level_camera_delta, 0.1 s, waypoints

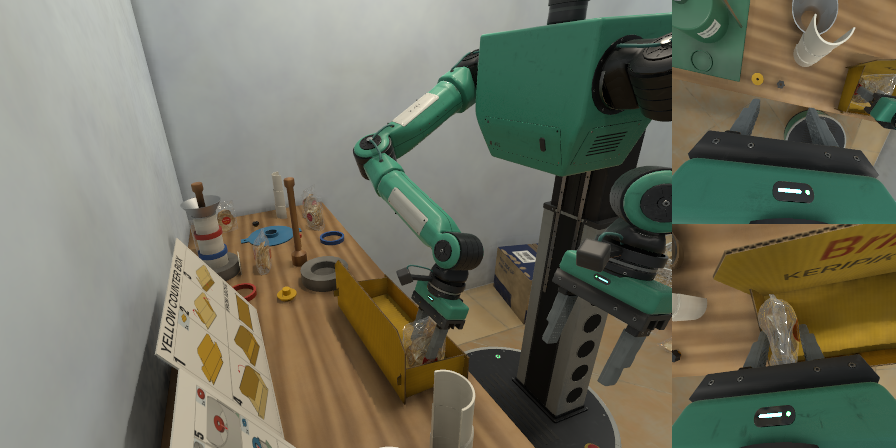R 138 537 584, -31 94 -12, -36 0 93, 44. L 285 364 363, -28 95 -10, -35 0 94, 69. Base. Camera 621, -3 40 92, 100 8 0

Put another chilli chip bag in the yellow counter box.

R500440500500499500520 L500500500 B500501500
